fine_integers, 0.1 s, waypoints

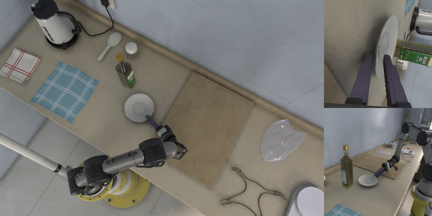R 369 -62 27, 31 85 -42, 14 40 91, 19. Camera 170 -264 1138, 24 15 -96, 51 -86 -1
36889,-6236,2729,4290,24657,15750,1881

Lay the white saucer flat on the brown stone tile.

37499,-4875,2587,4287,24657,15742,1881
